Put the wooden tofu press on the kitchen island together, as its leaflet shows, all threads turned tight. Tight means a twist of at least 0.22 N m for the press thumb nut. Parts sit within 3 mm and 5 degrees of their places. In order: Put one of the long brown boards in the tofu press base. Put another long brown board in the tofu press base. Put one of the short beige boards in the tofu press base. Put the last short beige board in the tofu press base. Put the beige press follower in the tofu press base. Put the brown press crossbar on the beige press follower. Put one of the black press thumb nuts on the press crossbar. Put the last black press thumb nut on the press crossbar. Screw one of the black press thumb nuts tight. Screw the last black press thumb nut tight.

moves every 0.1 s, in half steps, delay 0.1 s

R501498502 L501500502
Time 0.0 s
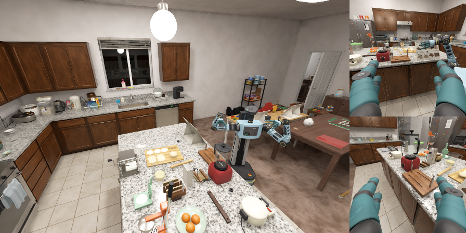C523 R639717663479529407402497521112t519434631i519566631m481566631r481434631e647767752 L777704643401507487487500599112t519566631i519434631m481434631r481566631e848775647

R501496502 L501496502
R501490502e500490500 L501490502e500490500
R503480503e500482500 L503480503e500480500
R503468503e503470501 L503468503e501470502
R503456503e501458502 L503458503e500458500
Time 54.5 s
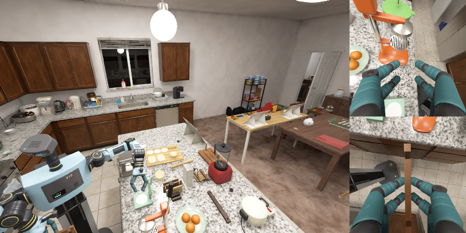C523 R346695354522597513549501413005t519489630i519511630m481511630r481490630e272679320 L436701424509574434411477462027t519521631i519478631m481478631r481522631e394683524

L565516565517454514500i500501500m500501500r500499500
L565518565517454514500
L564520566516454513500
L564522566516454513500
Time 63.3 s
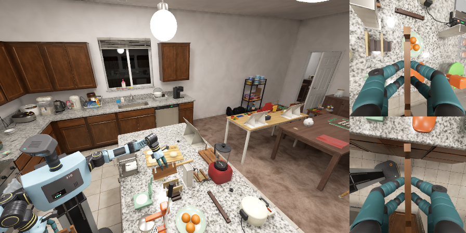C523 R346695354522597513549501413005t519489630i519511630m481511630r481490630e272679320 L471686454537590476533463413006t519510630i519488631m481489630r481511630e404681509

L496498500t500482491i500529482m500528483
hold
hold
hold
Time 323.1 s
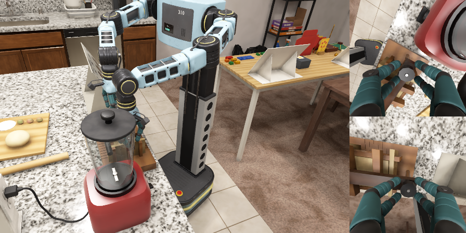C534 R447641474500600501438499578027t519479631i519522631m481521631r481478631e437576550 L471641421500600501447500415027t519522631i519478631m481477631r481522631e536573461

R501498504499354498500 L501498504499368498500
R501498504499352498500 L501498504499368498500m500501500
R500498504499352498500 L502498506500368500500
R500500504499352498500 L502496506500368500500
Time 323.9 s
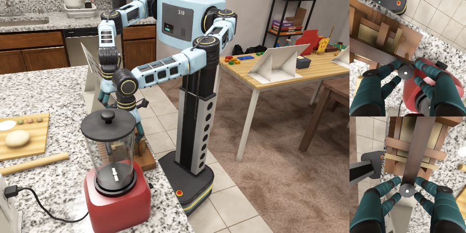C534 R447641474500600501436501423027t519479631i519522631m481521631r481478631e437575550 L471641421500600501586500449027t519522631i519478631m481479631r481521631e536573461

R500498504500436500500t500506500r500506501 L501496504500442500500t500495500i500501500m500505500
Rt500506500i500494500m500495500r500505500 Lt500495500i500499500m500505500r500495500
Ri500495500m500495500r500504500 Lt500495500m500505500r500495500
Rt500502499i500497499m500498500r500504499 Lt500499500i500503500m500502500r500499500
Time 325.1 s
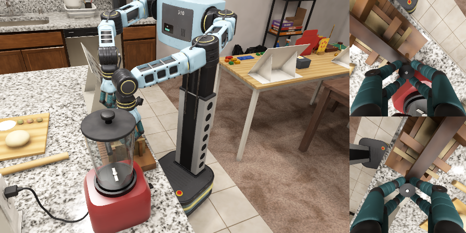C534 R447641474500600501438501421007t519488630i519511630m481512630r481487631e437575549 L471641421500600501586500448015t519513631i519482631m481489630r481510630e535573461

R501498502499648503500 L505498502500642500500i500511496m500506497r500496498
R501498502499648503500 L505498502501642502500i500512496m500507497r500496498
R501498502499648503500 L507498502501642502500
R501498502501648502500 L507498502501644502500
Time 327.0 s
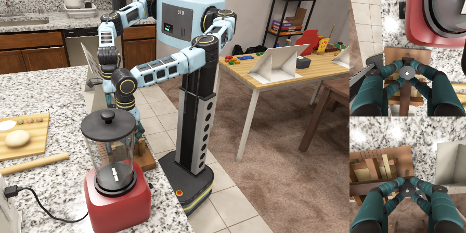C534 R447641474501600501469499595011t519486630i519513630m481514630r481485631e437577550 L471641421500600501412501453015t519513630i519482631m481489630r481511629e535573461

Rm500505501r500494500 Lt499506501i500498500m500488501r500512502
Rt500498501i500503501r500498500 Lm500490501r500511502
R501498504498482501500 L501500504500482500500m500496501r500505501
R500498506498438501500 L502498506500438500500m500501500r500500501
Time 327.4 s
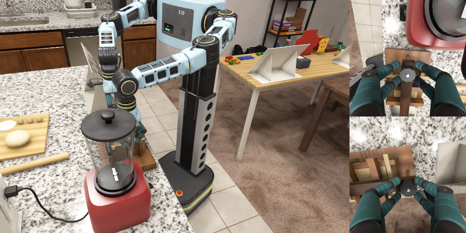C534 R447641474501600501468499595027t519478631i519521631m481521631r481478631e437577549 L472641420500600501412501453028t518522631i519478631m481477631r481523631e536573461

R500498506498394501500 L500498506500396500500m500503500r500497500
R500498504500366500500 L502496506499368498500
R501498504500354500500 L501498504499358498500
R500498504499352498500 L501498504499354498500
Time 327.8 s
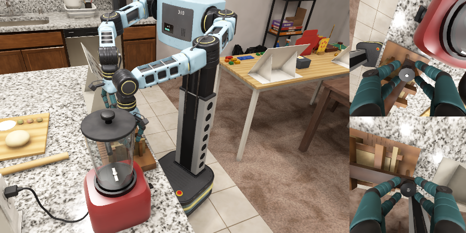C534 R447641474500600500428500570026t519479631i519521631m481521631r481478631e437577550 L471641421500600501443501418027t518522631i519478631m481478631r481522631e536573461

R500498504499350498500 L501498504499352498500
R500498504499350498500 L502498506499352498500
R500498504499350498500 L502498506499352498500
R500498504499350498500 L502498506498352501500
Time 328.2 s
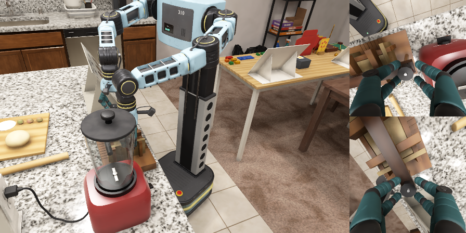C534 R447641474500600501400500492026t519479631i519521631m481521631r481478631e437576550 L471641420501600501523501403027t518522631i519478631m481478631r481522631e535573461

R500500504499350498500 L501498504498352501500
R501500504500350500500 L503498503500352500500
R501498504500368500500t500506500i500494500m500495500r500505500 L503498503500370500500t500495500i500505500m500505500r500495500
R501498504500410500500 L501498504500414500500i500502500
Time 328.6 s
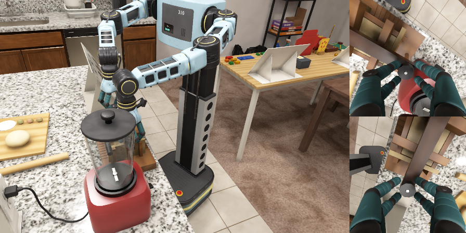C534 R447641474500600501441501419026t519479631i519521631m481521631r481478631e437576550 L472641420500600500588500453027t518522631i519478631m481478631r481522631e536573461

Rt500506500i500494500m500495500r500505500 L501498504500456500500t500495500i500500499r500495500
Rt500504500i500495500m500495500r500505500 Lt500495500i500499500m500505500r500495500
Rt500502499i500497499m500498499r500502499 Lt500495500m500504500r500495500
Rt500505498i500493498m500493498r500507498 Lt500499500i500501500m500501500r500499500
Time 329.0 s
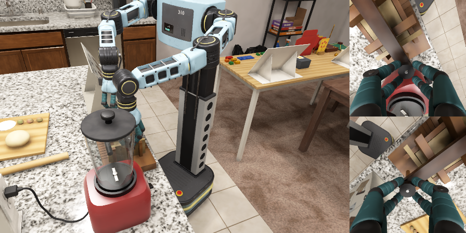C534 R447641474500600501476501403013t519486631i519515631m481516631r481483631e437575549 L472641420500600501599500489021t518516631i519479631m481483631r481516631e536573461

Rt500506497i500490496m500491496r500510496 Lt500497498i500506498m500504498r500496498
Rm500491497 Lm500503498
R500498504500518500500t500502499i500495498m500495498r500507497 L500498504500518500500t500495499i500507499m500504499r500495499
R500498504500560500500t500501500i500497499r500507498 L501496504500560500500t500496499
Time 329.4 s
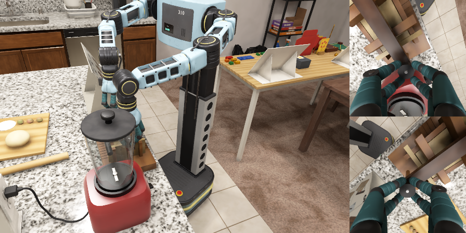C534 R447641474500600501476501403004t519490629i519510630m481514630r481485631e437575549 L472641420500600501599500489018t518515631i519480631m481487630r481512630e536573461

R500498504500604500500 L501496504500604500500i500505499r500498500
R500498504498630501500m500494498 L501498504500632500500
R500498504498642501500t500503499i500496498m500493498r500508497 L502498506500642500500i500507498m500503499r500499499
R500498504501646502500i500495498m500492497r500509497 L502498506498646501500t500496499i500509498m500504499r500498499
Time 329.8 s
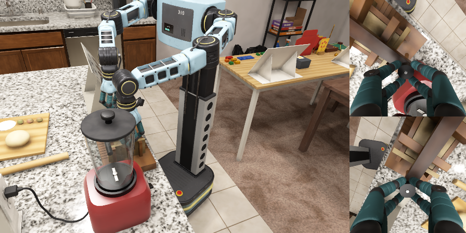C534 R447641474500600501435501424005t519490630i519510630m481514630r481485631e437576549 L471641420500600501584500446017t519513631i519480631m481488630r481509630e536573461

R500498504501646502500i500494498 L504498505498646501500i500510497m500505498r500497499
R502498506501646502500 L506498504500646500500t500496499i500510497m500506498r500496499
R502498506499646503500r500510496 L508498503500646500500m500507497r500495498
R502498506501648502500i500495498 L508498503500646500500i500510497
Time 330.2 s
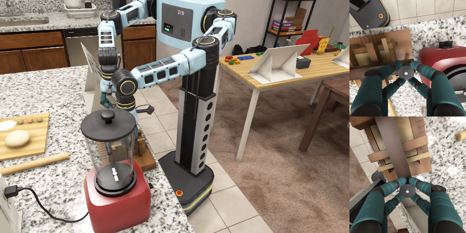C534 R447641474500600501400500507003t519490630i519510630m481513630r481485631e437576549 L471641421500600501506501400014t519511630i519482631m481489630r481508629e536573461

R502498506501648502500 L510498503500646500500r500496498
R504498505501646502500r500509497 L509498501500646500500i500509497m500506498
R504498505501628502500 L511496500500630500500
R503498503501586502500 L510496498500586500500
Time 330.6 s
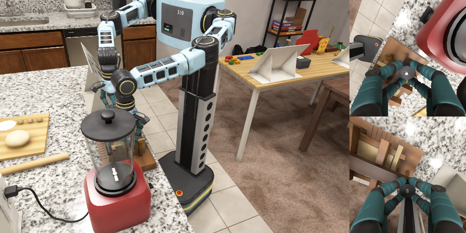C534 R447641474500600501431500572003t519490630i519510630m481513630r481485631e437576550 L470641421501600501438501422012t519512630i519483631m481490629r481508629e536574461

L509498496498544501500
R505498502500516500500
Rt499501500i500498499m500496499r500506498
Rt499502499m500495498r500507497
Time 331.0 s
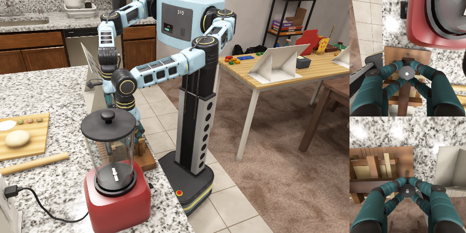C534 R447641474500600501462499592003t519490630i519510630m481513630r481485631e437577549 L471641422500600501413501451012t519512631i519483631m481490630r481509629e536574461

Ri500496498m500494498r500509497 L511496496500498500500
R505498502t500504499i500495498m500493497r500510496
Rt500503499i500496498m500494498r500508497 Li500506498m500504498
Rt500501500i500498499m500497499r500503499 Lt500499499i500502499m500502499r500498499
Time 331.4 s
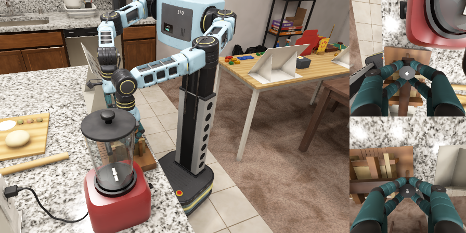C534 R447641474501600501463500593003t519490630i519510630m481513630r481485631e437577550 L471641422500600501413501451012t519512631i519484631m481490630r481509629e536574461

Rt500499500i500501500m500501500r500499500 Lt500501500i500499500m500499500r500501500
Rt500497500i500503500m500503500r500497500 Lt500503500i500497500m500497500r500503500
Rt500495500i500505500m500505500r500495500 Lt500504500i500495500m500495500r500504500
Rt500490500i500510500m500508500r500493500 Lt500508500i500493500m500490501r500510501
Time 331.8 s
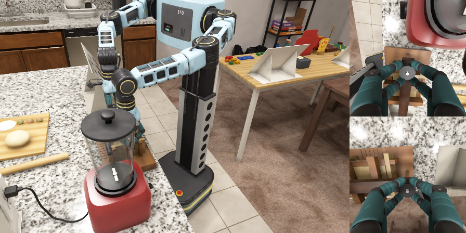C534 R446641474501600501463500593007t519488630i519511630m481515630r481483631e437577550 L471641422500600501413501451016t519514631i519482631m481489630r481511630e536574461

Rt500490501i500512501m500508501r500494500 Lt500507500i500497500m500488501r500511501
Rt500494501i500510501m500504501r500498500 Lm500489501r500511501
R501498502500496500500i500504501 L504500499500496500500m500494501r500509501
R499498503500464500500i500500501 L501500502500466500500i500501500m500499500r500506500
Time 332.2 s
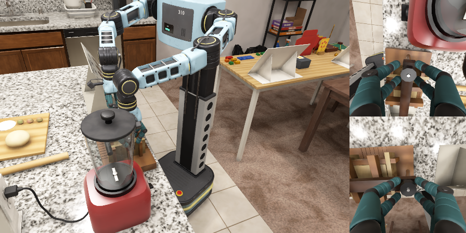C534 R447641474500600501462499593028t519479631i519523631m481522631r481478631e437577549 L472641420500600501413501451028t519522631i519477631m481477631r481522631e536574461

R500498504500424500500 L500498504500424500500m500502500r500501500
R500498506498390501500 L500496506497390499500r500497500
R502498506497372499500i500499500 L502496506497374499500e494494502
R501498504499366498500 L502498506499370498500r500497500
